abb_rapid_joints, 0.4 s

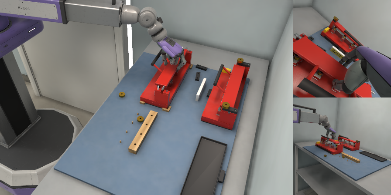R joints -20 86 186 -13 -51 22, 786 253 123, 0 0 -100, 100 6 0, 43, tips 15 17 122, 24 74 123, 6 74 122, -8 29 65, -17 31 56. Torso joints 668. Base. Camera 1107 -622 820, -33 64 -69, 89 46 0
MoveAbsJ [-20.2,86.2,186.2,-13.0,-51.0,21.8], vmax, fine, tool0;
g_MoveTo 42.8;
Set_thumb [15.4,16.5,122.1];
Set_index [24.0,74.2,122.8];
Set_middle [6.4,74.5,122.4];
Set_ring [-7.9,28.9,64.5];
Set_little [-16.6,31.2,56.2];
Set_torso [668.0];
Set_base [0.0,0.0,0.0];

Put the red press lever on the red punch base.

MoveAbsJ [-20.2,86.0,188.8,-13.0,-51.3,21.7], vmax, fine, tool0;
g_MoveTo 27.9;
Set_thumb [17.1,38.8,116.8];
Set_index [22.5,61.9,121.0];
Set_middle [6.0,64.1,119.5];
Set_ring [-8.1,29.3,63.2];
Set_little [-16.1,31.2,56.8];
Set_base [0.2,0.0,0.0];
